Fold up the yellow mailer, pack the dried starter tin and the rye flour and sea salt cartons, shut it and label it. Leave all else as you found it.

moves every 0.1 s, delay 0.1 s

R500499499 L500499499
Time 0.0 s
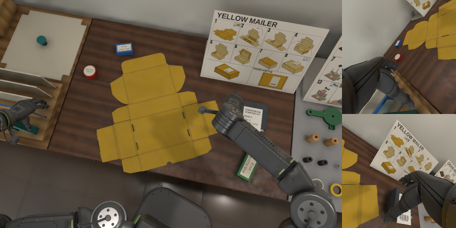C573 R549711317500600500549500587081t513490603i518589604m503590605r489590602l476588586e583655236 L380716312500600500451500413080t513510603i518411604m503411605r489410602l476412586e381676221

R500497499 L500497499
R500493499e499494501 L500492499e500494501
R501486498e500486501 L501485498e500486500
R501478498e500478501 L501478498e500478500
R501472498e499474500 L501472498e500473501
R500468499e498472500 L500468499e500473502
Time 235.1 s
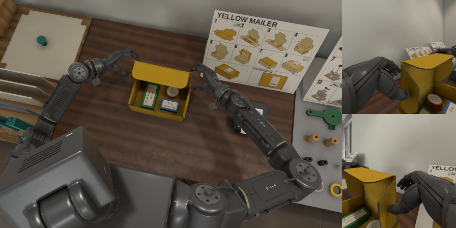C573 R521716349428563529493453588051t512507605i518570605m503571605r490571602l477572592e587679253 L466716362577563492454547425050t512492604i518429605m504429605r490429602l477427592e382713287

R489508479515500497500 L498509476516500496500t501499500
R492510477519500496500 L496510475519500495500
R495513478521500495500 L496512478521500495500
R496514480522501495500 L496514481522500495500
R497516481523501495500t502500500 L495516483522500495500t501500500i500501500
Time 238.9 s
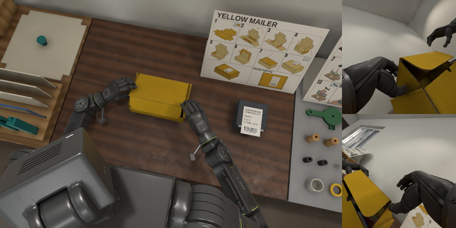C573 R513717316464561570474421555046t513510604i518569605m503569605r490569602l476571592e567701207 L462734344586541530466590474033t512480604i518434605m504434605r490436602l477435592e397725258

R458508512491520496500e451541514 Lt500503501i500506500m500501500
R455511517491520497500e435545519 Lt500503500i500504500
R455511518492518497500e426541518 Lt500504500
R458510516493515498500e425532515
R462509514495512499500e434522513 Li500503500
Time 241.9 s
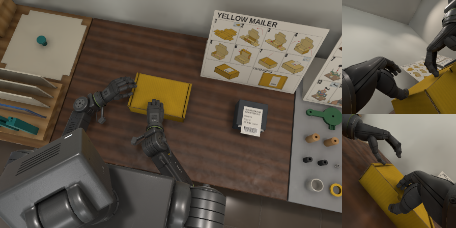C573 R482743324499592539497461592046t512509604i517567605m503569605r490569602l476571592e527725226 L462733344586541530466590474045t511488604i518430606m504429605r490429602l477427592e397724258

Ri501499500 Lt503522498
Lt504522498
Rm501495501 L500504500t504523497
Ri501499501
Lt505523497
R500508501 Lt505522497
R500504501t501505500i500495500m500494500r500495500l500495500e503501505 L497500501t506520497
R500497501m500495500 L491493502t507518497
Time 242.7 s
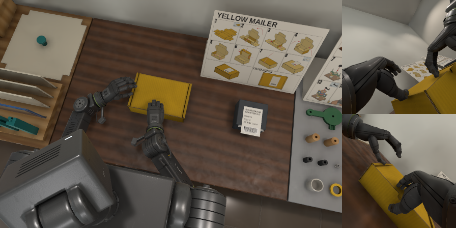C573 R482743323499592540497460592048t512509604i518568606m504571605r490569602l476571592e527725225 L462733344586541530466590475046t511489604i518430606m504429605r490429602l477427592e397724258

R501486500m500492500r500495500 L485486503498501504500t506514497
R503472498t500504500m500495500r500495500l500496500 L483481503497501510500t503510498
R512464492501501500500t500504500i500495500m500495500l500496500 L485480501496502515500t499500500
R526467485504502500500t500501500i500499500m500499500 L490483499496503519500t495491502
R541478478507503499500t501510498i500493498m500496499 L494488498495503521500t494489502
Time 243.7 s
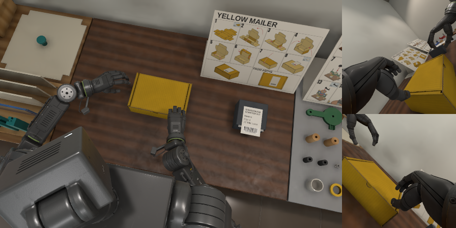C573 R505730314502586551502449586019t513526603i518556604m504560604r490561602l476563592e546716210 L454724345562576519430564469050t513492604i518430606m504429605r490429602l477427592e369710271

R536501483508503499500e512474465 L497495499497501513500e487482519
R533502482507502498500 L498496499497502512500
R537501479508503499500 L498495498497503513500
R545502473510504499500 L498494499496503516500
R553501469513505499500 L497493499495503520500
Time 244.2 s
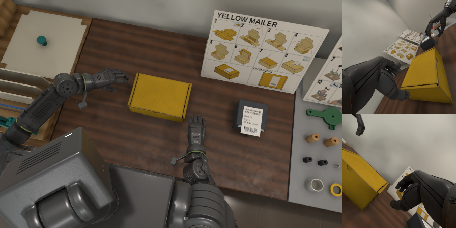C573 R522730307505579562504438579029t512518605i518560605m504560605r490561602l476563592e552704194 L452723345544589512416545469050t513492604i518430606m504429605r490429602l477427592e363702280

R558503468512505498500 L497492499495503522500
R559507467510505498500e378511485 L496493499495502521500
R559508468510505498500e401518510 L496494499496502518500
R558508472512505499500e443519520 L498496500497502513500
R557509479513505499500e480520523 L500497500498501508500
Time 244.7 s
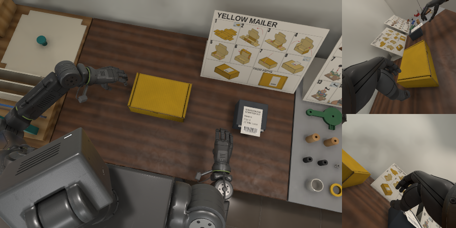C573 R547730294510567574507426566030t512518605i518560605m504561605r490561602l476563592e515703180 L449720344515599504406516470050t513492604i518430606m504429605r490429602l477427592e365697292

R555514488512505499500
R551518497510505499500
R544520503508504499500e518522527
R536519505507504500500e520517523
R526514504505503500500e515511516
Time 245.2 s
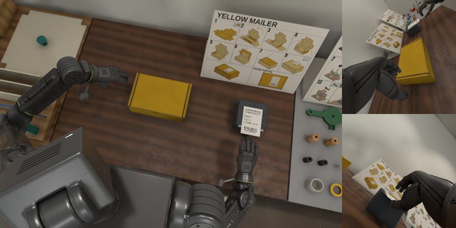C573 R570736289516554583509416553030t512518605i518560605m504561605r490561602l476563592e513712191 L449720344508600503405509471050t513492604i518430606m504429605r490429602l477427592e366696295

hold
hold
R501500500
hold
hold
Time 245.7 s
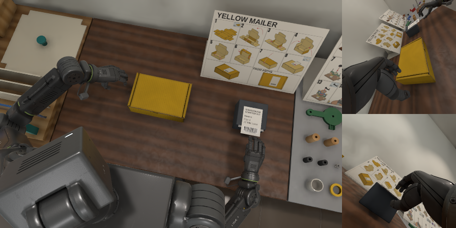C573 R577740291518550585510413549030t512518605i518560605m504561605r490561602l476563592e517715196 L449720344508600503405509471050t513492604i518430606m504429605r490429602l477427592e366696295

R501501508e507502502
R503502518e514503506
R504502524
R504502525
R503501521
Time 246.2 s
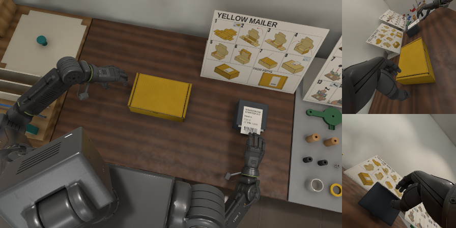C573 R578740296518550585510413549030t512518605i518560605m504561605r490561602l476563592e521716198 L449720344508600503405509471050t513492604i518430606m504429605r490429602l477427592e366696295

R503500516
R502499508
R501499503
hold
hold
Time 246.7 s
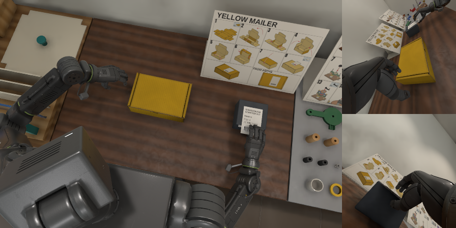C573 R579741303518550585510413549030t512518605i518560605m504561605r490561602l476563592e524718201 L449720344508600503405509471050t513492604i518430606m504429605r490429602l477427592e366696295

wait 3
R500500498
hold
R500500498
hold
hold
Rt501506500i500495500m500495500r500495500l500495500
hold
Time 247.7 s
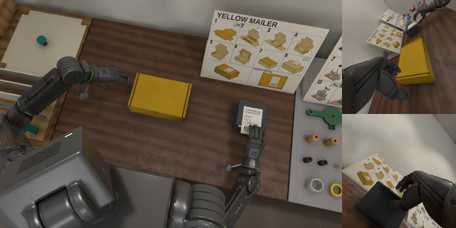C573 R579741302518550585510413549030t512518605i518560605m504560605r490561602l476563592e524718201 L449720344508600503405509471050t513492604i518430606m504429605r490429602l477427592e366696295

Rt500506500i500495500m500495500r500495500l501495500
Rt500505500i500495500m500495500r500495500l501494500
Rt500504500i500495500m500495500r500495500l500494500
Rt500505500i500495500m500495500r500495500l500495500
Rt500505500i500494500m500495500r500495500l500495500
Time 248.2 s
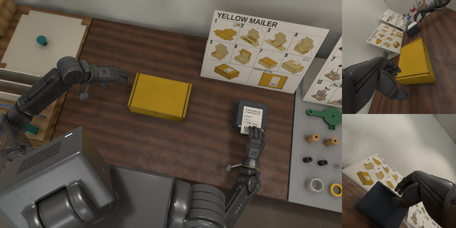C573 R579741302518550585510413549013t513527605i518552605m504552605r490553602l477553592e524718201 L449720344508600503405509471050t513492604i518430606m504429605r490429602l477427592e366696295

Rt500505500i500494500m500495500r500495500l500494500
Rt500505500i500494500m500495500r500495500l500494500
Rt500505500i500494500m500495500r500495500l500494500
Rt500506500i500499500m500499500r500495500
Rt500506498i500495498m500498499r500494500l500495500
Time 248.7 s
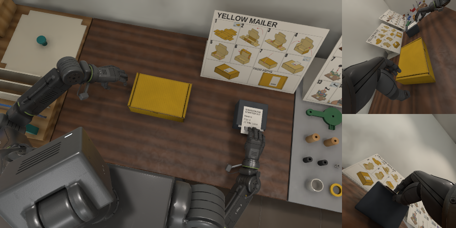C573 R579740302518550585510413549003t512531605i518547607m504547606r490546602l476545592e524718201 L449720344508600503405509471050t513492604i518430606m504429605r490429602l477427592e366696295

Rt502513495i499491496m500495497r500498499
Rt503520490i499487494m500493496r500496498
Rt503520490i499488494m500493496r501495498
Rt503518492i499488494r501496498
Rt502517493r501496498
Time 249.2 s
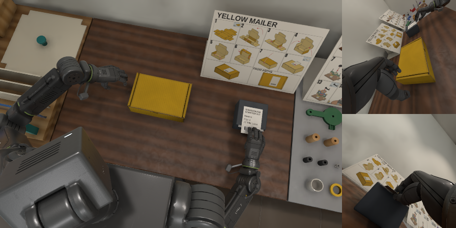C573 R579740302518549585510413548000t513536603i518545606m503546605r489544603l476541592e524718201 L449720344508600503405509471050t513492604i518430606m504429605r490429602l477427592e366696295

Rt502516493i498487494r501495498
Rr500496498
hold
Re507497495
Re519491487
Re530486482
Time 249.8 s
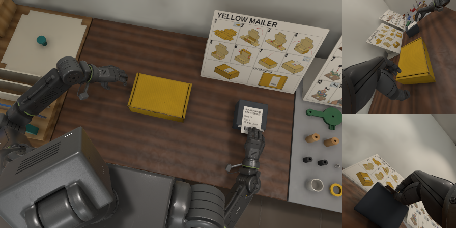C573 R579740302518549585510413548000t512536603i517546606m503546605r489544602l476541592e524718201 L449720344508600503405509471050t513492604i518430606m504429605r490429602l477427592e366696295

Re535483482
Re536481484
Re536480487
Re537480490
Re537479493
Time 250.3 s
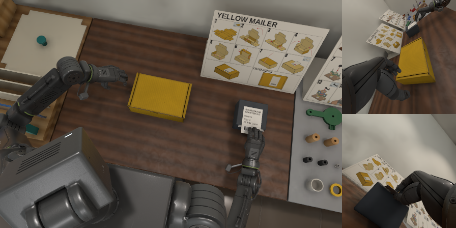C573 R579740302518549585510413548000t512536603i517546606m503546605r489544602l476541592e538711194 L449720344508600503405509471050t513492604i518430606m504429605r490429602l477427592e366696295

Re538478496
Rt502515493r501495498e540476499
R500502499e543474503
Re546471508
Re546470513
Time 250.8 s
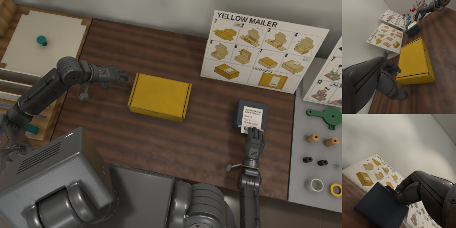C573 R579740302518549585510413548000t512536603i517545606m503546605r489544602l476541592e555701193 L449720344508600503405509471050t513492604i518430606m504429605r490429602l477427592e366696295

R500499497e535475510
R500495496e520482503
R499491495
R499488493t502515494m501495499
R498487493
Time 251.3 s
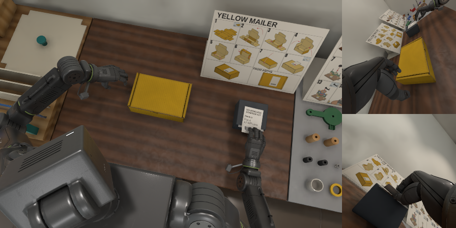C573 R579738302518550585510413549000t512536603i517545605m503544604r489543602l476541592e568692195 L449720344508600503405509471050t513492604i518430606m504429605r490429602l477427592e366696295

R499486494
R499481494
R498474493m500497498r501500500
R498468491
R497465490
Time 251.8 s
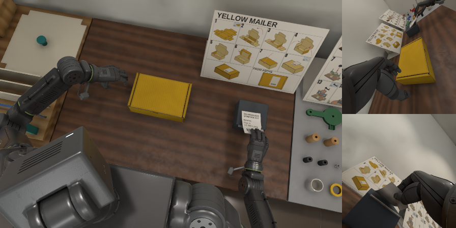C573 R578730299518550585511414549000t513537603i517544605m504545605r490540601l476541592e568686191 L449720344508600503405509471050t513492604i518430606m504429605r490429602l477427592e366696295

R496462491
R492462493
R482464498
R471469504
R460479512
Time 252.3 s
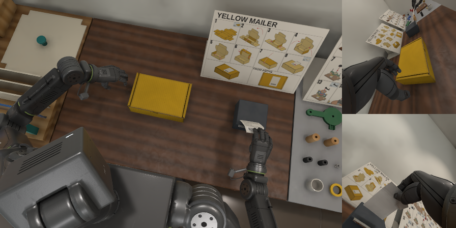C573 R574714296518551584511414549000t512537603i517544605m503545605r491541601l476541592e565678182 L449720344508600503405509471050t513492604i518430606m504429605r490429602l477427592e366696295

R453490519
R448498523500500500500
R446501525500500500500t501513494m500495497r499501500
R445501526e434554518
R444501526e438545523
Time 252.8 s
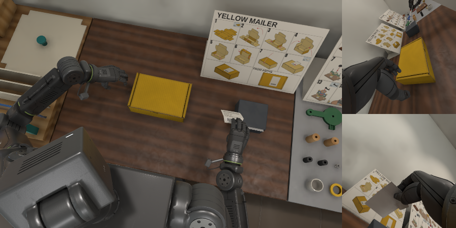C573 R554711305519550584511414549000t512537603i517544605m503545605r490541601l476541592e546697182 L449720344508600503405509471050t513492604i518430606m504429605r490429602l477427592e366696295

R444501526501499500500e449536525
R444501526e465528526
R445502526e481523528
R445502526e494520531
R445503526e499520534
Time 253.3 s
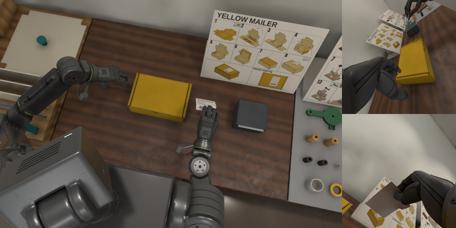C573 R529711317520549585511413548000t512537603i517544605m503545605r490542601l476541592e525713193 L449720344508600503405509471050t513492604i518430606m504429605r490429602l477427592e366696295

R445503525e503520539
R445503525499500500500e506519543
R445503524e506518548
R446504524e504516552
R448504523e501514554
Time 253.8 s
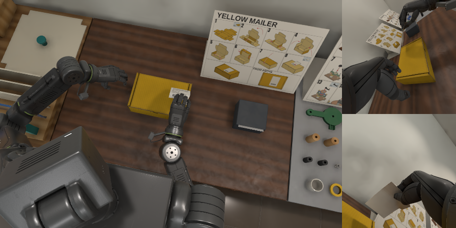C573 R505712329520550584512413548000t512537603i517544605m503545605r490542601l476541592e525722210 L449720344508600503405509471050t513492604i518430606m504429605r490429602l477427592e366696295

R455503520e498510548
R464502516500499500500e492506536
R477501509e492503521
hold
R497500500
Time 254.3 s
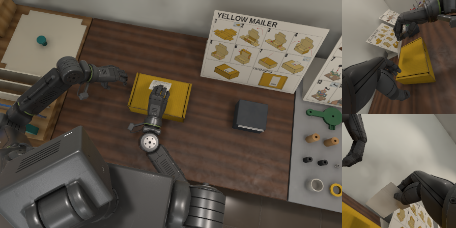C573 R489714337520550584511413548000t512537603i517544605m503545605r490542601l476541592e523726228 L449720344508600503405509471050t513492604i518430606m504429605r490429602l477427592e366696295

hold
hold
hold
Rt500513495i500487494
hold
R502500498
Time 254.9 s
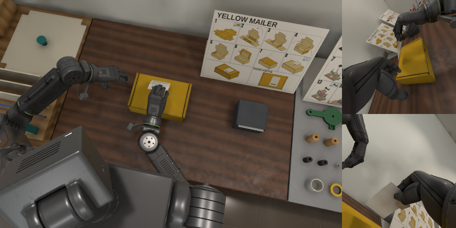C573 R489714337520550584511413549000t512537603i518544605m503545605r490542601l476541592e523726229 L449720344508600503405509471050t513492604i518430606m504429605r490429602l477427592e366696295

Ri497491496m501494497
hold
R501499499t502515494
hold
hold
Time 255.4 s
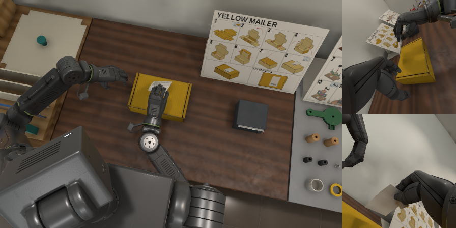C573 R489714337520550584511413549000t511536604i519543605m503546605r490542601l476541592e523726229 L449720344508600503405509471050t513492604i518430606m504429605r490429602l477427592e366696295

R503504502501504502500
R505510504501509503500
R506514506501512505500
R506515506501513505500t504514494i498490496
R505515505501510504500
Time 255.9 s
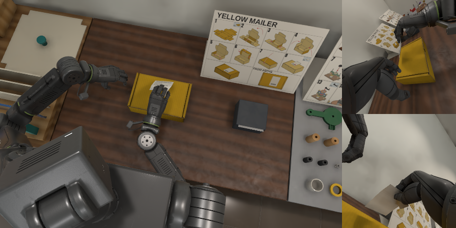C573 R490717338525550583518413547000t511536604i519543605m503546605r490542601l476541592e520726230 L449720344508600503405509471050t513492604i518430606m504429605r490429602l477427592e366696295

R504514503501507502500 L502500499500501500500
R503513501500504501500 L511503501500503503500e509500512
R502513499 L523506504499505506500e519498524
R500512494 L537510508498507509500e530493539
R499512490 L546512510497509512500e539488548
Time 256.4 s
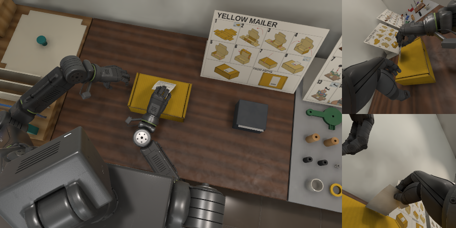C573 R492723340532550581526414543000t512536604i519543605m503546605r490542601l476541592e516726232 L452721345506600502404506474050t513492604i518430606m504429605r490429602l477427592e369696298

R499512486 L550514510498510513500e545485549
R499512485 L550515508498509512500e547484544
R499513487 L546516503499507508500e541484534
R499515489 L541517498500504505500e534487525
R498516491 L535517494e528495514
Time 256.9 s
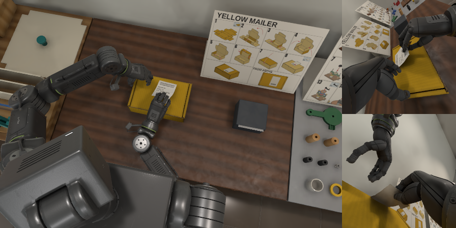C573 R491729335532550580526414544000t512536604i519543605m503546605r490542601l476541592e517726229 L472728349488599498402488487050t513492604i518430606m504429605r490429602l477427592e388690317

R498515493t505514494i497489495m501493497 L531518492e525503507
R499510495 L522517493
L513516495
L505514497
L502513498
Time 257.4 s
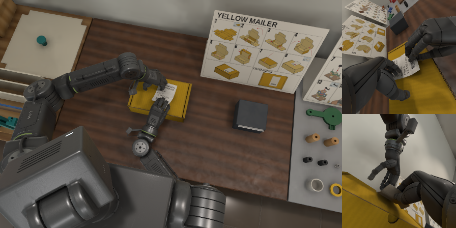C573 R491734333532550580526414544000t512536604i516543605m504545605r490542601l476541592e518726228 L484736347486599498402486488050t513492604i518430606m504429605r490429602l477427592e397691321

L500510499
hold
Li500497500
Li500496500
Li500495501
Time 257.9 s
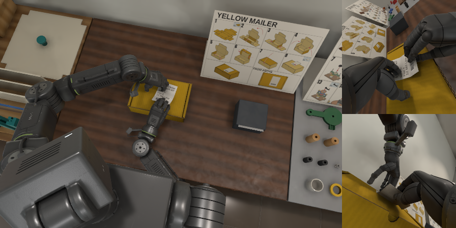C573 R491735333532550580526414544000t512535604i516543605m504545605r490542601l476541592e518726228 L485738347488599499401488488049t513492604i518432605m504429605r490429602l477427592e398692320

Rt503512495i501492496m500496498
Rt501504499i501497499m500499499 Li500494501
Rt500499500i500501500m500501500r500501500l500501500
Rt500499500i499501500m500501500r500502500l500502500 Li500493501
Rt500499500i499502500m500502500r500503500l500503500
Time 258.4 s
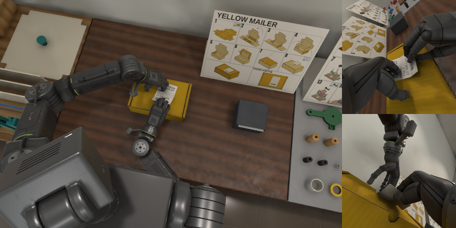C573 R491734333532550580526414544000t512534604i516543605m504545605r490542601l477541592e518726228 L485738346489599499401488488049t513492604i517432605m504429605r490429602l477427592e398692320

Rt500499499i499503500m500503500r500503500l500503500 Li500492501
Rt501497499i499508500m500506500r500507500l500507500
Rt501494499i501510500m500508500r500509501l500514500 Li501491500
Rt502494499r500508501l500512500
Rm499504501r500505501 Li500490500
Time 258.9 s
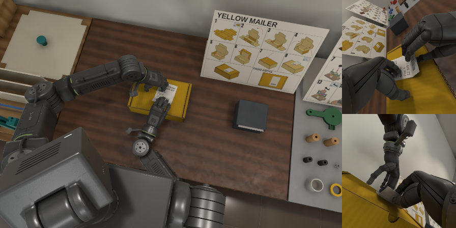C573 R491734333532550580526414544013t511525605i515550605m504551605r490549601l477549592e518726228 L485738346488599499401488488049t513492604i518432606m504429605r490429602l477427592e398692320

Ri501502500m499501500 Li500490500
Ri501501500r500502500
Rt503502499r500501500 L499506499i500489499
hold
Rt503503499
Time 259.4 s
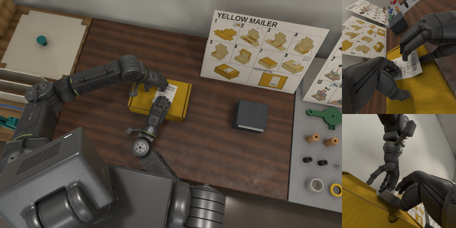C573 R491734333532550580526414544021t512521604i517555605m503554605r490555602l477557592e518726228 L485738346488599499401488488049t513492604i518431605m504429605r490429602l477427592e398692320

Rt503503500 Li500489500
Rt502503500 Li500489500m499501501
Li500488500
R500500499t502503500
R499500495 Lm500501501
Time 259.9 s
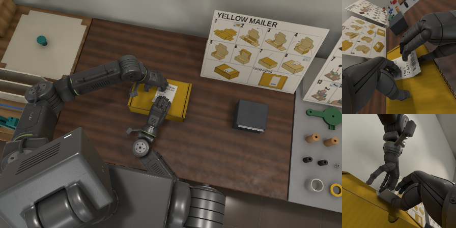C573 R491734333532550580526414544019t513523604i517555605m503554605r490555602l477557592e518726228 L485738346488599499401488488050t513492604i517430605m503429605r490429602l477427592e398692320

R498500489
R497500485t501502500
R496499482t501504500
R496499481
R496498481t499505499 Li499494499
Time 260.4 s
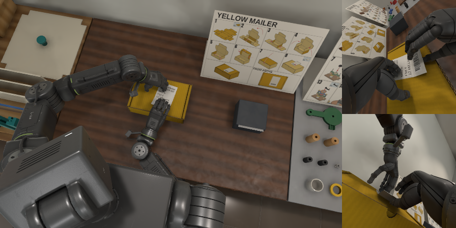C573 R490735329532550580526414544021t515522605i517555605m503554605r490555602l477557592e518726225 L485738346489599499401488489051t513492604i519426606m504431605r490429602l477427592e398692320

R496498486t498505498 Li498496499m500498500
Rt497504498 Lm499497500
Li497499500
R501500499t499499500 Li497501501m499496501
Rt500498500 Li497503501m500496501
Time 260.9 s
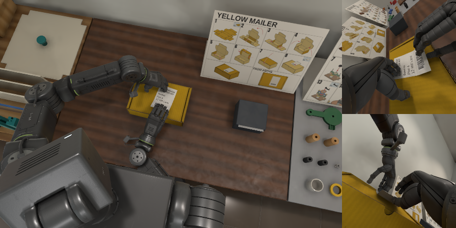C573 R488734324532550580526414544016t513526604i517555605m503554605r490555602l477557592e518725222 L485738346488599499401488489052t513492604i519423604m503431605r490429602l477427592e398692320

Rt500498501 Li497504501
Li497505501
R500501501 Li497506501m500496501
R500501502 Li497507500m501496501
Li497508500
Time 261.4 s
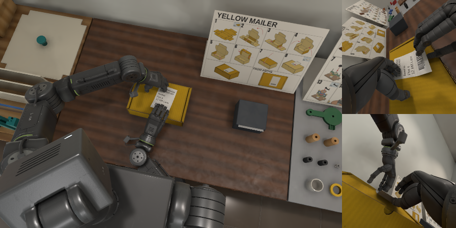C573 R489734324532550580526414544018t512524605i517555605m503554605r490555602l477557592e518725222 L485738346489599499401489489052t513492604i518424606m503430605r490429602l477427592e398692320

Li498508500
Li499507500
Li499507500
Li499508500
R501498495 Li500508500m499495501
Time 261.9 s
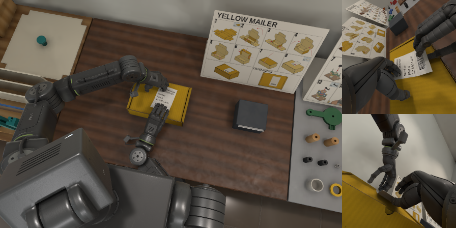C573 R489735325532550580526414544018t512524605i517555605m503554605r490555602l477557592e518725222 L485738346489599499401489488050t513492604i516428605m504430605r490429602l477427592e398692320

R503496487
R511492479
R522488474e525493476
R535484474500499500500e537489474 L497506497i501503500
R545483477499498500500e546485474 L496506490499500502500
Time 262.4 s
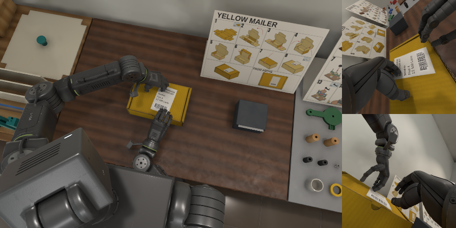C573 R493731317532550580526414544018t513524605i517555605m503554605r490555602l477557592e522724216 L485738346488599499401488488048t513492604i516433605m504429605r490429602l477427592e398692320

R550484482498494500500 L495505483499501502500i501500500m499496501
R552486488495489499500 L495505477i501498500m500497502
R550488494493484498500 L495505475i500496500
R547490498492482498500 L495505475499501502500m501499502
R545492500492481498500 L495505476i500496500
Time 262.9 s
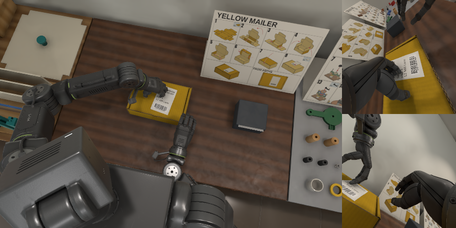C573 R515726311520556580518417553018t513524605i517555605m503554605r490555602l477557592e548714206 L483738339488599500401488489050t513492604i517432605m501427605r490429602l477427592e395693318

R544493501492481499500 L495505475498502502500i501497500m502500502
R543493501492481499500 L495505475m502500502
R543492502492481499500 L495504476499502502500i501500500m502500502
R540493502492482498500 L495501480i500501500m503498502
R536493502493484498500 L496495487
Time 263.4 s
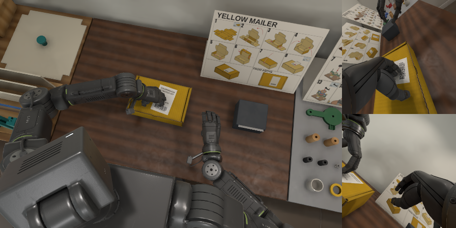C573 R534723312497566575498425566018t513524605i517555605m503554605r490555602l477557592e579688209 L482738330488599500401488491050t513492604i518429605m502430605r490429602l477427592e392695316

R526495501494488498500 L497487494
R514497500 L498479498m501499500e501488509
L493472501499499500500m500501499e493479512
R500499499500500500500 L484468503500498498500m499502498e482475509
R499499499 L470469507501496496500
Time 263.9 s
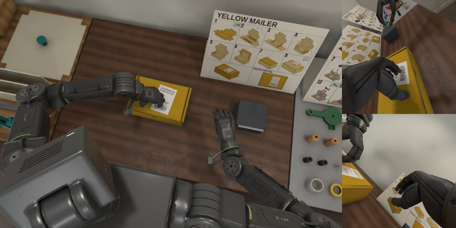C573 R542722312488571570488429570018t513524605i517555605m503554605r490555602l477557592e591666217 L480731328487599499401487491050t513492604i518430605m505428606r490429602l477427592e390691318

L457475511501494493500
L447482514501492492500
L443486516501492491500e443482467
L442486516502492491500
L443486516502491491500
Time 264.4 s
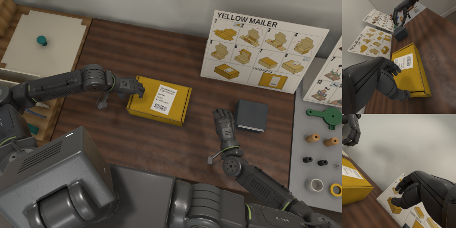C573 R542722312488571570488429570018t513524605i517555605m503554605r490555602l477557592e591666217 L461721334498600500402498481050t513492604i518430605m504430605r490429602l477427592e370682312

L444486516502491492500
L446487516502492492500
L452489514502493493500
L461491511501494494500
L474494507501495496500
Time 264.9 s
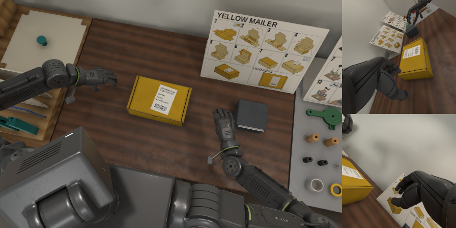C573 R542722312488571570488429570018t513524605i517555605m503554605r490555602l477557592e591667217 L438715341511599504406511469050t513492604i518430605m504430605r490429602l477427592e350669295

L486496504
hold
hold
L500500499
hold
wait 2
